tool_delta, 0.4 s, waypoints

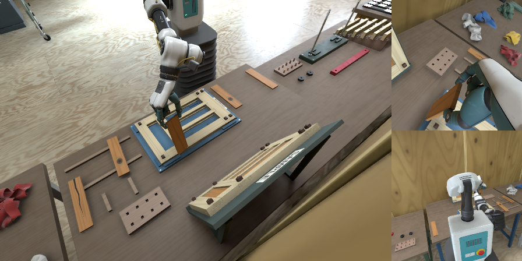R -112 498 439, 19 97 -18, -68 0 -73, 31, tips 15 16 124, 15 79 125, 6 44 67, -10 41 59, -22 41 53. Base. Camera 1560, -5 79 61, 100 6 0

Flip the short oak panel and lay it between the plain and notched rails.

R500500500500500500485t501506499i500495499m500500500r500500500l500500501 B514537426
